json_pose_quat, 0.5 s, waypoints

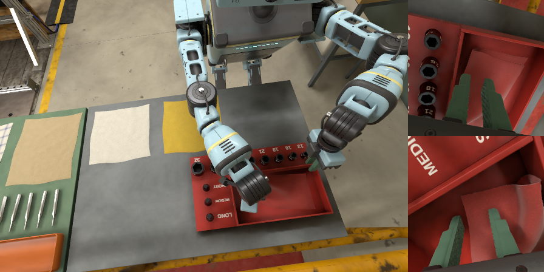R 707 -129 22, -2 9 -100, -95 30 5, 32. L 648 79 113, 20 -5 -98, 98 0 20, 16. Base. Camera 796 -256 775, -42 0 -91, 13 99 -6
{"right": {"position": [0.707, -0.129, 0.022], "rotation": [0.017, -0.590, 0.806, 0.043], "gripper": 0.032}, "left": {"position": [0.648, 0.079, 0.113], "rotation": [0.091, 0.707, 0.700, 0.055], "gripper": 0.016}, "base": [0.000, 0.000, 0.000]}

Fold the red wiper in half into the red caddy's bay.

{"right": {"position": [0.707, -0.129, 0.020], "gripper": 0.000}}
